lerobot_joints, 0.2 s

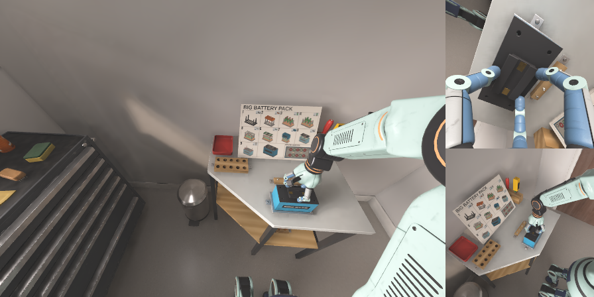R joints 11 13 119 3 39 -13, 382 -72 113, 0 1 -100, 100 0 0, 60, tips 0 -42 147, 30 18 146, -31 18 146. Torso joints 253. Base. Camera 54 215 682, 69 5 -72, 7 -100 0
{"j1.pos": 10.6, "j2.pos": 12.9, "j3.pos": 119.4, "j4.pos": 3.3, "j5.pos": 39.1, "j6.pos": -12.8, "grip.pos": 42, "thumb_x.pos": 0.0, "thumb_y.pos": -41.9, "thumb_z.pos": 147.0, "index_x.pos": 30.3, "index_y.pos": 18.1, "index_z.pos": 146.3, "middle_x.pos": -31.3, "middle_y.pos": 18.5, "middle_z.pos": 146.1, "t1.pos": 252.7, "forward.pos": 0.0, "left.pos": 0.0, "turn_left.pos": 0.0}

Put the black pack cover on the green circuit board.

{"j1.pos": 10.6, "j2.pos": 12.9, "j3.pos": 119.4, "j4.pos": 3.3, "j5.pos": 39.1, "j6.pos": -12.8, "grip.pos": 47, "thumb_x.pos": 0.0, "thumb_y.pos": -45.9, "thumb_z.pos": 147.0, "index_x.pos": 34.3, "index_y.pos": 20.1, "index_z.pos": 146.3, "middle_x.pos": -35.3, "middle_y.pos": 20.5, "middle_z.pos": 146.1, "t1.pos": 252.7, "forward.pos": 0.1, "left.pos": 0.0, "turn_left.pos": 0.0}
